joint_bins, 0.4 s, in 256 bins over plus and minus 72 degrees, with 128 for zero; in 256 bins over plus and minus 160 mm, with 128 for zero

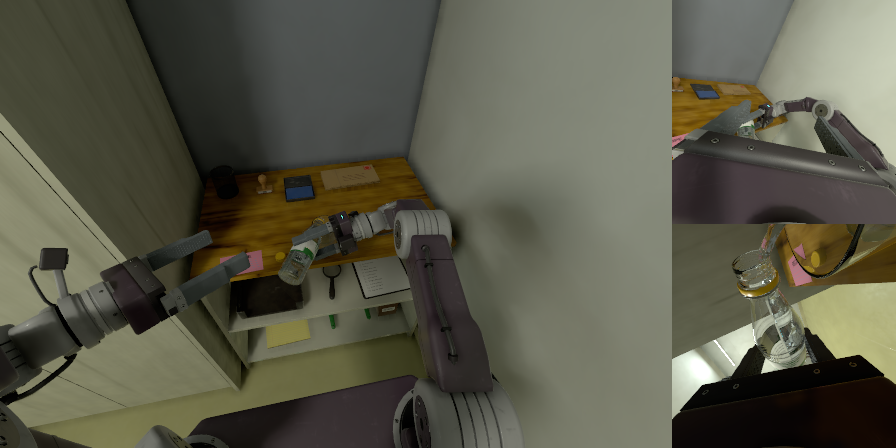R joints 10 75 60 70 93 143, 512 -17 908, -12 97 -21, -14 -22 -97, 60. L joints 46 -10 147 76 90 59, 337 110 1154, 58 -80 -16, -75 -60 29, 110. Torso joints 604. Camera 21 -15 1517, 68 -13 -73, -19 -98 0

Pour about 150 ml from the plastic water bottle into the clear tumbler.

128 128 127 128 129 130 118 128 128 128 128 128 128 255 128
